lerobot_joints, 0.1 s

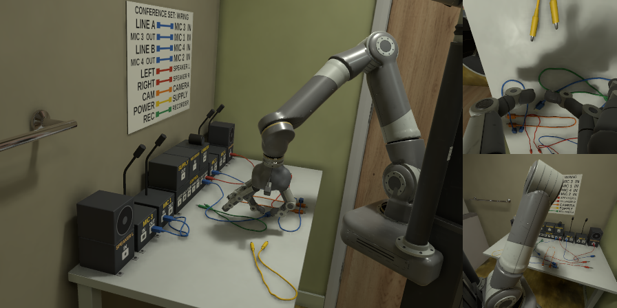R joints 11 26 76 126 -61 69 33, 324 296 54, 12 -13 -98, 79 62 2, 15, tips 0 -20 158, 30 124 157, 0 18 160, -30 125 157. Torso joints 563. Camera -430 1059 574, 74 -60 -30, -61 -79 7
{"j1.pos": 11.1, "j2.pos": 26.0, "j3.pos": 76.2, "j4.pos": 126.3, "j5.pos": -60.6, "j6.pos": 69.4, "j7.pos": 33.2, "grip.pos": 10, "thumb_x.pos": 0.0, "thumb_y.pos": -20.1, "thumb_z.pos": 158.1, "index_x.pos": 30.3, "index_y.pos": 124.3, "index_z.pos": 156.9, "middle_x.pos": 0.0, "middle_y.pos": 18.1, "middle_z.pos": 160.1, "ring_x.pos": -30.3, "ring_y.pos": 125.0, "ring_z.pos": 156.8, "t1.pos": 563.0}

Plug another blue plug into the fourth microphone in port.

{"j1.pos": 8.4, "j2.pos": 28.1, "j3.pos": 73.4, "j4.pos": 127.6, "j5.pos": -63.4, "j6.pos": 66.5, "j7.pos": 35.9, "grip.pos": 9, "thumb_x.pos": 0.0, "thumb_y.pos": -19.8, "thumb_z.pos": 157.9, "index_x.pos": 30.3, "index_y.pos": 123.9, "index_z.pos": 157.0, "middle_x.pos": 0.0, "middle_y.pos": 18.0, "middle_z.pos": 160.5, "ring_x.pos": -30.3, "ring_y.pos": 124.3, "ring_z.pos": 156.6, "t1.pos": 563.0}
